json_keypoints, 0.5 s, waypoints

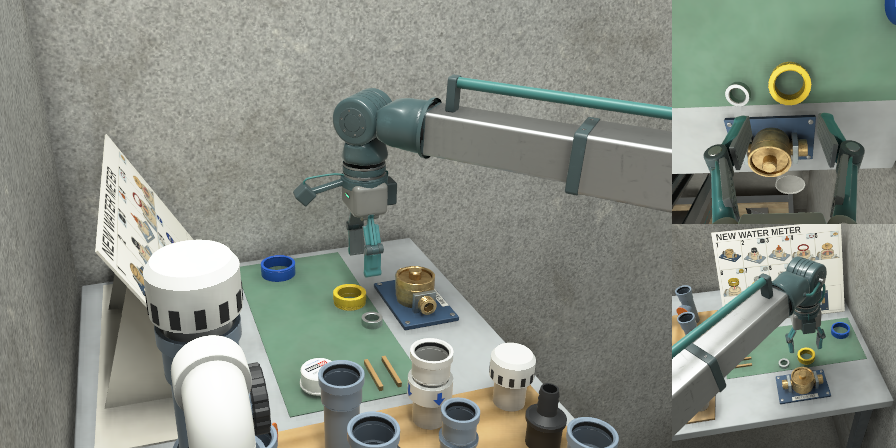R 612 -573 81, 0 0 -100, 1 -100 0, 66. Camera 924 369 594, -25 -87 -42, -96 28 -1
{"arm": {"points": [612.2, -573.3, 200.6, 611.5, -530.7, 80.5, 612.1, -616.3, 80.7]}}

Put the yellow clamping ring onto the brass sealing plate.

{"arm": {"points": [634.1, -580.5, 172.5, 633.7, -537.9, 52.5, 634.3, -623.5, 52.6]}}
